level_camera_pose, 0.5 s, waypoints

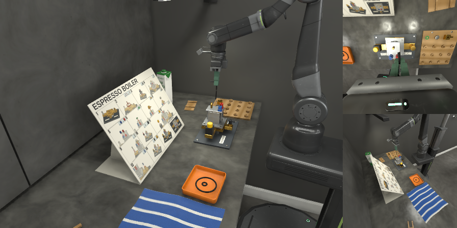R 202 403 1080, 0 100 0, 34 0 94, 4. Base. Camera 664, -2 46 89, 100 4 0
R551601520500600500534500594004 B500500500

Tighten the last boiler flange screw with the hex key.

R550621524500600501557499582000
